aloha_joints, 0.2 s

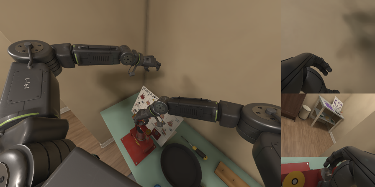R joints 87 7 -109 94 104 -37 -31, 379 144 286, 0 0 -100, -29 96 0, 30, tips 12 18 104, 20 61 105, 5 60 105, -9 34 55, -18 33 50. L joints 118 54 -120 102 96 -18 -29, 622 178 508, 62 -2 -79, -33 90 -28, 41, tips 12 -13 105, 20 -66 106, 5 -66 105, -8 -34 55, -18 -33 50. Torso joints 928. Base. Camera 129 36 802, 65 29 -70, 41 -91 0
[2.063, 0.945, -2.098, 1.773, 1.681, -0.317, -0.514, 0.51, 0.012, -0.013, 0.105, 0.020, -0.066, 0.106, 0.005, -0.066, 0.105, -0.008, -0.034, 0.055, -0.018, -0.033, 0.050, 1.513, 0.125, -1.903, 1.635, 1.816, -0.637, -0.533, 0.37, 0.012, 0.018, 0.104, 0.020, 0.061, 0.105, 0.005, 0.060, 0.105, -0.009, 0.034, 0.055, -0.018, 0.033, 0.050, 0.928, 0.000, 0.000, 0.000]

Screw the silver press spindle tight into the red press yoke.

[2.063, 0.944, -2.098, 1.772, 1.681, -0.317, -0.514, 0.50, 0.012, -0.013, 0.105, 0.020, -0.066, 0.106, 0.005, -0.067, 0.105, -0.008, -0.034, 0.056, -0.018, -0.033, 0.050, 1.513, 0.125, -1.903, 1.635, 1.816, -0.637, -0.532, 0.27, 0.012, 0.023, 0.104, 0.020, 0.056, 0.105, 0.005, 0.055, 0.105, -0.009, 0.034, 0.055, -0.018, 0.033, 0.050, 0.928, 0.000, 0.000, 0.000]
